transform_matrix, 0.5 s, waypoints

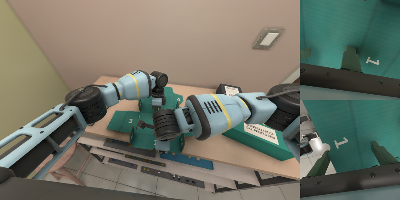R 394 -22 26, 22 -1 -98, 98 -1 22, 93. L 543 9 17, -29 0 -96, 96 -1 -29, 0. Base. Head 6 44. Camera 187 8 480, 71 7 -70, 10 -99 0
right matrix: 0.016 0.975 0.220 0.394 1.000 -0.015 -0.008 -0.022 -0.005 0.220 -0.976 0.026; gripper: 0.093
left matrix: 0.008 0.957 -0.290 0.543 1.000 -0.010 -0.005 0.009 -0.007 -0.289 -0.957 0.017; gripper: 0.000
base: 0.000 0.000 0.000
head: 0.100 0.774

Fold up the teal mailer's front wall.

right matrix: 0.023 0.990 0.140 0.414 1.000 -0.022 -0.005 -0.023 -0.001 0.140 -0.990 0.061; gripper: 0.082
left matrix: 0.009 0.955 -0.296 0.542 1.000 -0.012 -0.006 0.008 -0.010 -0.296 -0.955 0.012
head: 0.100 0.772
